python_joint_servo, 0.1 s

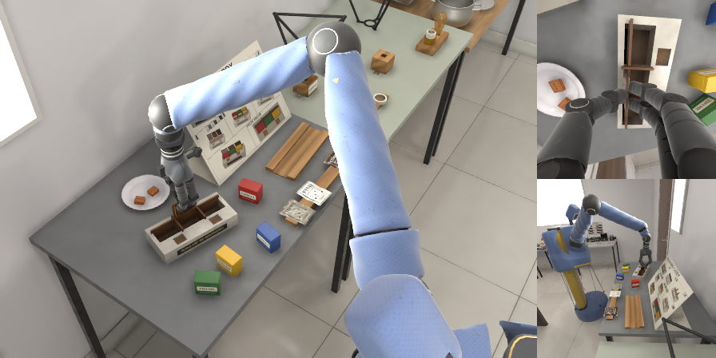R joints -28 128 5 100 -57 31 -17, 657 -658 104, -4 4 -100, -73 68 6, 0, tips 0 -11 176, 15 11 178, -15 11 177. Torso joints 609. Base. Camera 217 375 1333, 12 -68 -72, -98 -18 0
arm.servo_j([-0.482, 2.239, 0.083, 1.741, -0.997, 0.546, -0.304])
arm.gripper.move(0.000)
arm.move_thumb(0.000, -0.011, 0.176)
arm.move_index(0.015, 0.011, 0.178)
arm.move_middle(-0.015, 0.011, 0.177)
torso.move(0.609)
base.move(0.000, 0.000, 0.000)

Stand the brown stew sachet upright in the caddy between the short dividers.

arm.servo_j([-0.487, 2.234, 0.083, 1.745, -0.991, 0.536, -0.301])
arm.move_thumb(0.000, -0.002, 0.172)
arm.move_index(0.015, 0.004, 0.175)
arm.move_middle(-0.015, 0.006, 0.175)
base.move(0.000, 0.000, -0.001)
